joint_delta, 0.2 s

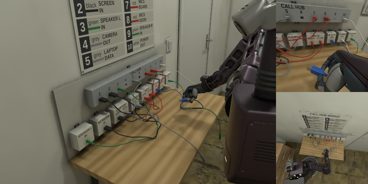R joints 23 137 -80 135 -58 -21 -144, 273 -438 966, 46 38 -81, 63 -78 -1, 3, tips 14 27 91, 15 48 93, 6 38 53, -8 36 47, -18 35 43. Torso joints 626. Base. Camera 193 496 1422, 30 -87 -40, -95 -31 -5

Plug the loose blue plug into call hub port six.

R494504503507506494496497t502513494i503487492m500500500r500500500l500500500 B499497500
